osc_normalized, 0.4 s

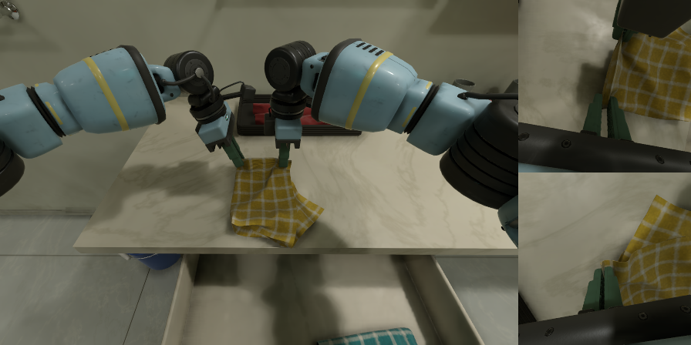R 617 -57 852, -6 -1 -100, -100 1 6, 3. L 621 49 852, -6 -37 -93, -100 0 6, 10. Base. Head 0 45. Camera 229 0 1200, 71 0 -71, 0 -100 0

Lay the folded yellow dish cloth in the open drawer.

[-0.005, 0.000, 0.022, 0.000, -0.012, 0.001, 0.93, -0.003, -0.001, 0.016, -0.003, -0.011, 0.000, 0.87, 0.000, 0.000, 0.000, 0.000, 0.000]
